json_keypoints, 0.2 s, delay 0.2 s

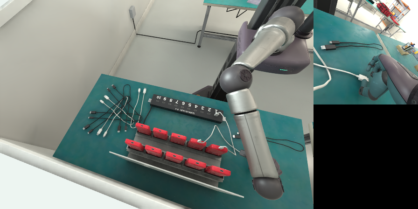R 556 75 17, -5 3 -100, -74 67 6, 14, tips 17 27 107, 17 68 108, 7 44 74, -10 40 66, -21 39 60. Base. Camera 731 -308 754, -42 -18 -89, -29 96 -6
{"arm": {"points": [562.0, 70.9, 136.9, 568.8, 63.2, 16.1, 543.8, 85.8, 18.0], "thumb": [16.9, 26.9, 106.8], "index": [17.3, 67.5, 107.6], "middle": [6.5, 43.8, 73.8], "ring": [-9.6, 40.1, 65.8], "little": [-21.4, 38.9, 59.6]}, "base": [0.0, 0.0, 0.000]}

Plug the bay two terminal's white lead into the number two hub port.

{"arm": {"points": [562.4, 66.5, 118.2, 570.3, 67.6, -2.7, 540.6, 82.9, 0.2], "thumb": [16.9, 26.8, 106.8], "index": [17.4, 66.8, 107.1], "middle": [6.5, 43.8, 73.9], "ring": [-9.7, 40.1, 65.2], "little": [-21.2, 38.9, 59.7]}, "base": [0.1, 0.0, 0.000]}
